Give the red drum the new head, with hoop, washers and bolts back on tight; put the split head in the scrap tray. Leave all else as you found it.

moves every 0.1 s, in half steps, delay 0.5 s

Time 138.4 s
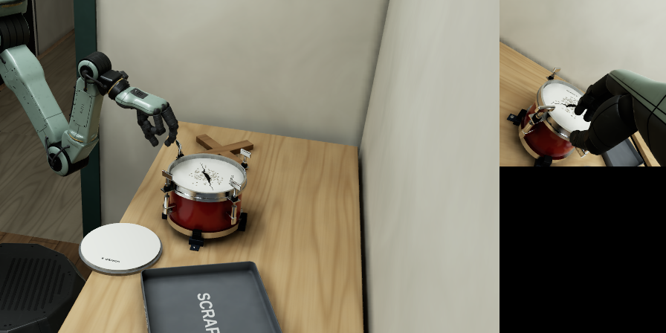C530 R457709644532594487588466467027t519533649i531579650m508579650r486549580e385745675

R501528501491500478500
R503536500491500472500
R503540500489500468500
R507544496488500469500
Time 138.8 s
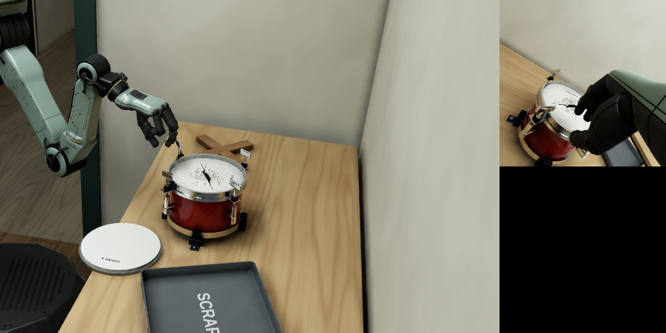C530 R457710644535593487587463467027t519533649i531579650m508579650r486549580e383746675

R514548494488500472500
R517544494491500478500
R518534493
R517522494
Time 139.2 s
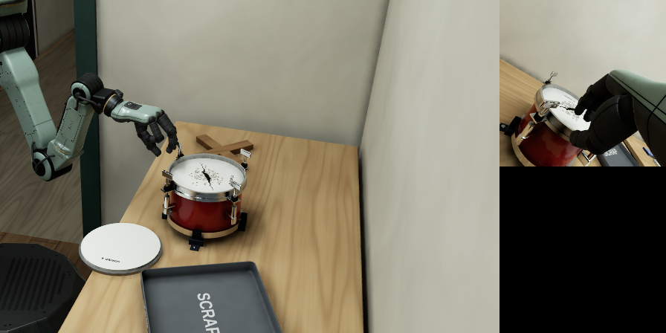C530 R459716644551584481578446470027t519533649i531579650m508579650r486549580e370756684

R513514495
hold
hold
Rt500502500i500499500
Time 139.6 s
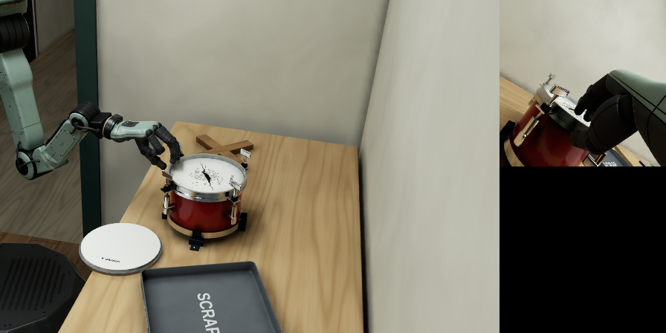C530 R462725642565572476567431475027t519533649i531579650m508579650r486549580e354764696

Rt500505500i500496500m500496500
Rt500506500i500495500
Rt500506500i500495500m500496500
Rt500501500i500494500m500496500
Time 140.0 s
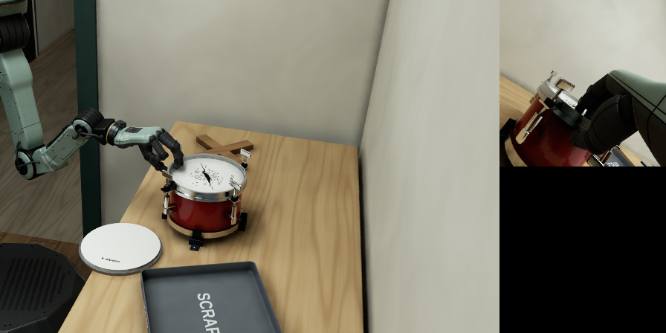C530 R464728641565572475567430475027t519533649i531579650m508579650r486549580e353764697

Ri500494500m500501500
Rt500504499i499499500m500499500
Rt501510498i499498499m500498499r500500499
Rr500500498
Ri499496499m500497499r500500497
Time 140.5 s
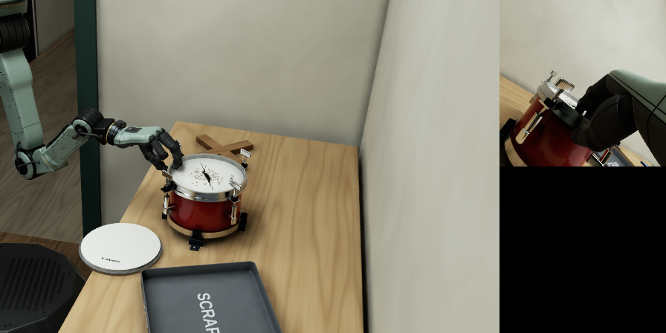C530 R464728641565572475567430475019t519537649i531575650m508576650r486549580e353764697

Ri499495498
Rr500500498
Rm500496498
Rt500507498
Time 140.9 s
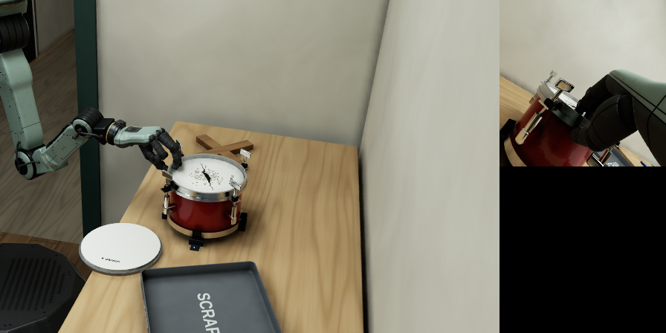C530 R464727641565572475567430475016t519538649i531573651m508575650r486549580e353764697

R500502500500500497500t500508498m500495499r500500499
Rt501510497i499494498
R500500500500500500500
Rt501511497i499493498m500495498r500501498
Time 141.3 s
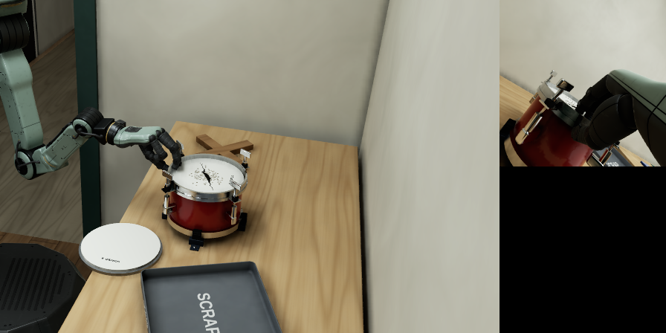C530 R464727641565572475567430475014t520540649i530573650m508575650r486549577e353764697

hold
Rt501512496i499492497m499494497
Rt501513496m499493497r500500499
Rt501510497i499493498m499495498
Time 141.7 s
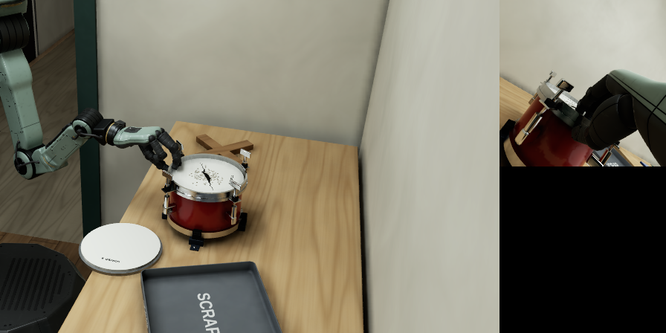C530 R464727641566571475566429475014t519540649i530573650m508574650r486549576e352764697

R501502499t500503500i500498500m500498500
Rt500499500i500501500m501501500r500500501
Rt500499500
Rt500499500i500501500m500502500
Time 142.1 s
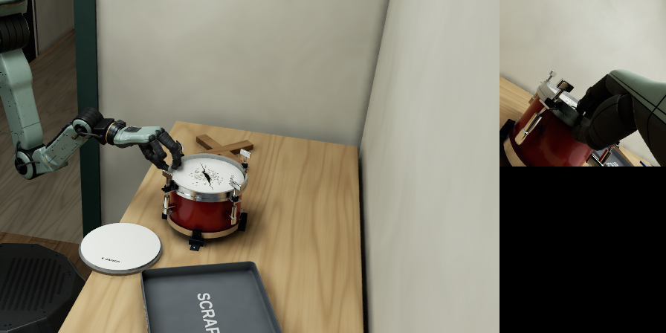C530 R464727641566571475567430475013t519541648i530573650m508574650r486550574e352764697

Ri500501500m500502500
Rt500497500i500503500m500504500
Rt500497499i500504500
Rt500497499i500502500m500501500
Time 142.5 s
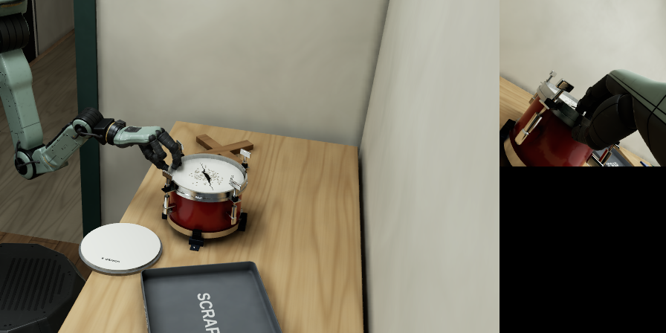C530 R464727641566571475567430475014t519540649i531574650m508574650r486549573e352764697

Rt500498500r500500501
Rr500499503
Rr500499504
Rr500499504
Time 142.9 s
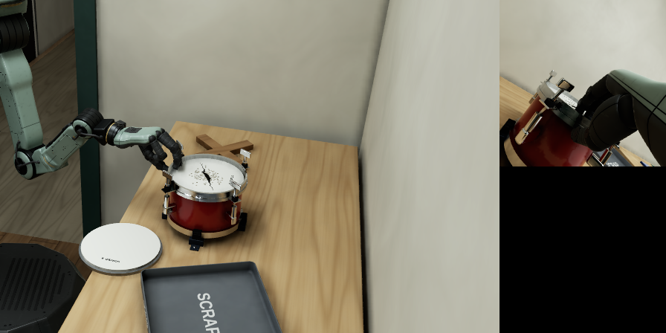C530 R464728641566571475567430475020t519537649i531576650m509577649r486549574e352764697

hold
hold
R499498501r500500501
R499496501
hold
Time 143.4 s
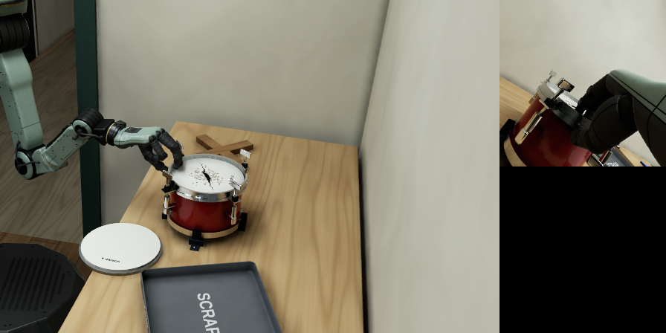C530 R464728641566571475567430475023t519535649i531577650m509578649r486549577e352764697

hold
hold
Rt501504500i500496500m500497500
Rt501505500i500495500m500496500
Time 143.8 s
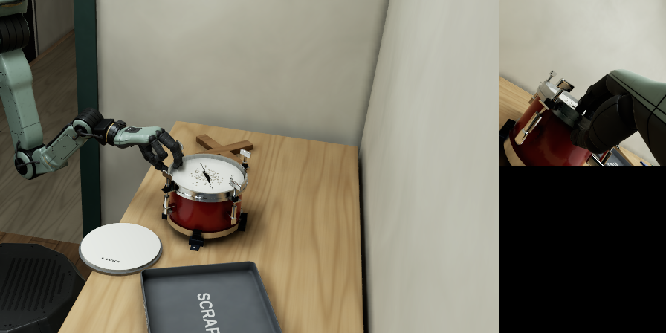C530 R464727641566571475567430475023t519535649i531577650m509578649r486548579e352764697

Ri500495500m500496500
Rt500504500i500495500m500496500
Rt500499500i500499500m500496501
Rm500495501
Rt501512497i499493498m499496498r500500499
Rt502526491i498486495m499490494r500500496
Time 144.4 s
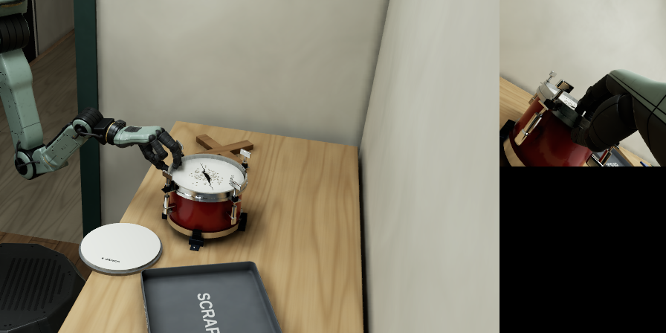C530 R464727641566571475567430475017t520538649i531574650m509575649r486548580e353764697

Rt504534486i497482493m499485491
Ri497482493m499485492r500500496
Rt503529488i497481493m499484492r500500497
Rm498484492r500500497
Rr500501497
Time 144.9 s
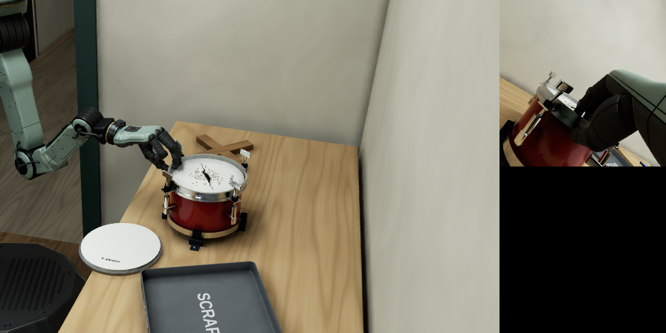C530 R464727641566571475566430475014t520539649i531573650m509572651r486548580e353764697

R500502500r500501497
hold
Rr500501497
R501502499498500496500
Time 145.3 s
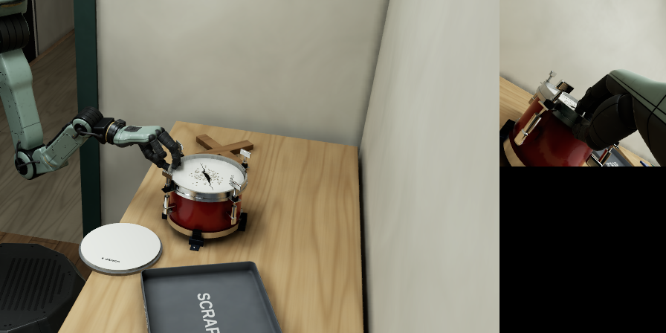C530 R464727641565572475567430475008t520545647i531572650m509572650r486548575e353764697

R500502500497500494500
R499500499497500492500i496481492r500501498
R499498499496500490500
R499494499496500490500
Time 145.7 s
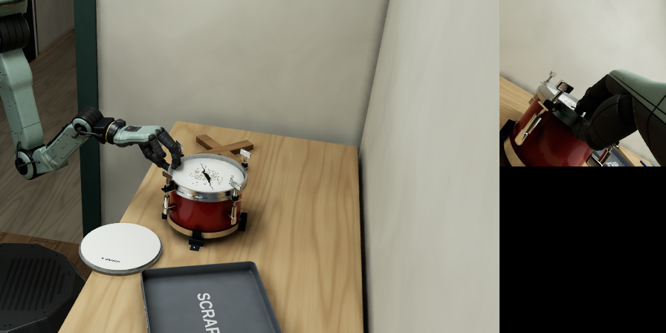C530 R464727641565572475567430474008t520545647i531572650m508572650r486549571e353764697

R500490500
R500486500
R499482501
R499480501
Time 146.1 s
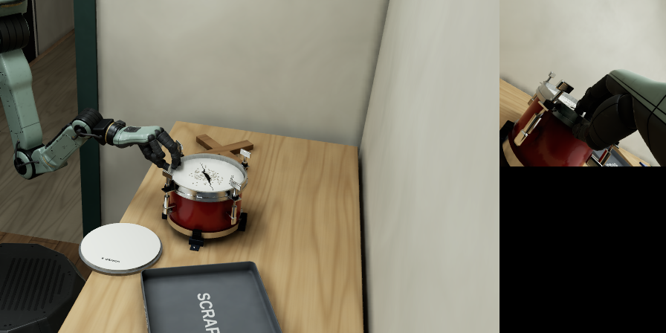C530 R464727641567570475565428475008t520544647i531572650m508571650r486550569e351764698

R500478500
R499482501
R497486500497500494500
R497490500
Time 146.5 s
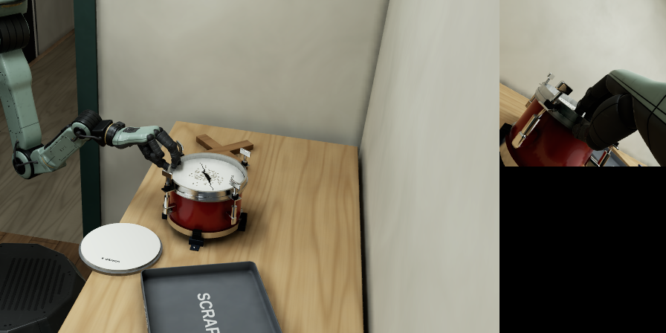C530 R464726641569568474563426476008t520544647i531572650m508571650r486551568e351765698

hold
hold
R499496501498500493500
hold
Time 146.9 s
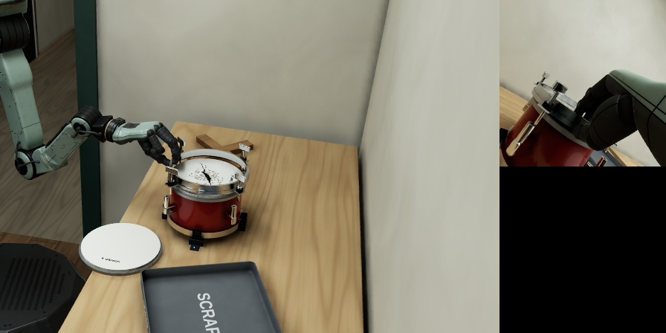C530 R464723641569568474563426476008t518544647i531571650m508572650r486551568e353764697

Rt506527489i497481492r500501500
hold
hold
hold
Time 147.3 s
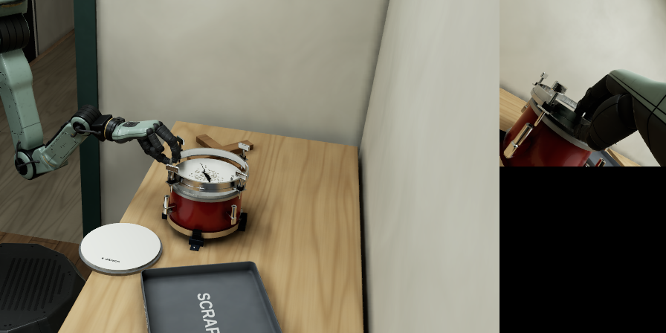C530 R464722641569567473563426476008t518545647i531571650m508573651r486551568e353764697

hold
R499490501
R499480501
R499470501
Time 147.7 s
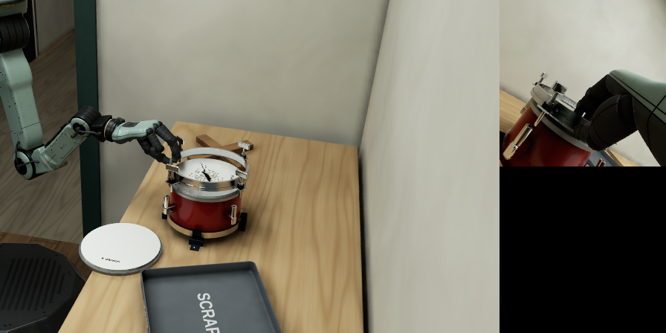C530 R464722641570566473562425476008t518544647i531571650m508573651r486552567e352764697

R499462501
R499456507
R499454516498496496500
R502464541498492496500
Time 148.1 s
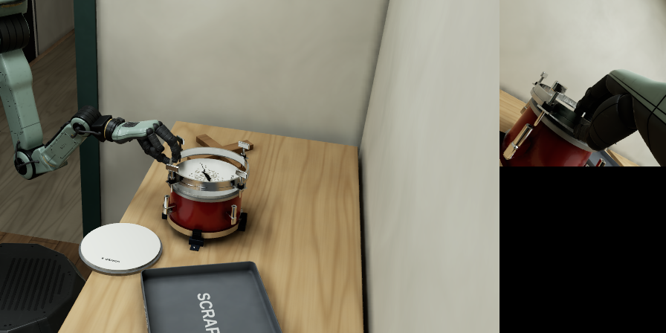C530 R464721641570566473562425476008t518544647i531571650m508573651r486552567e352764697

R507478565500488497500
R510488579500484497500t506526490i496480492m499482491
R509494580500484497500
R507494579501484496500
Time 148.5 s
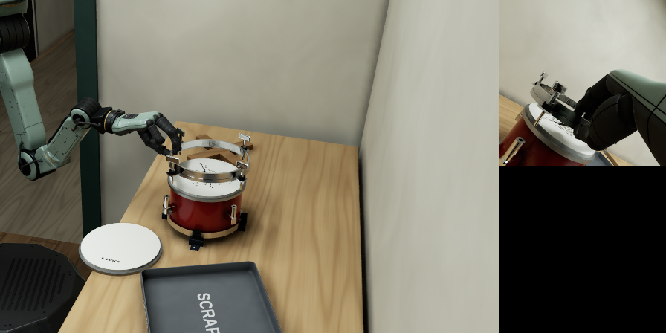C530 R464714642570566473562425476008t518544647i531571650m508573651r486552567e357763694

R507496576501484496500
R507496576501484496500t507527489i497481492
R507496579501484496500
R507498579500484497500
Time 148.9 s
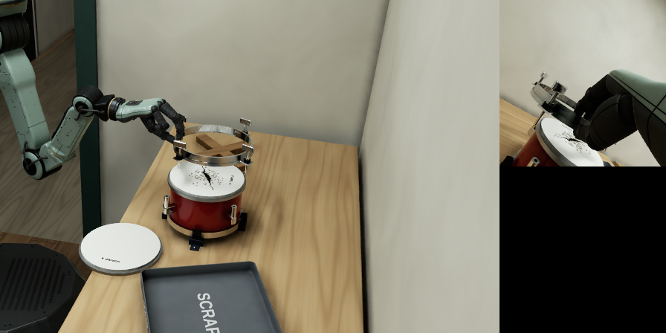C530 R466710654572567480564425481008t518544647i531571650m508573651r486552567e360762695

R509500578500484497500
R510504576501484496500
R509512575501484496500
R506522572501486496500
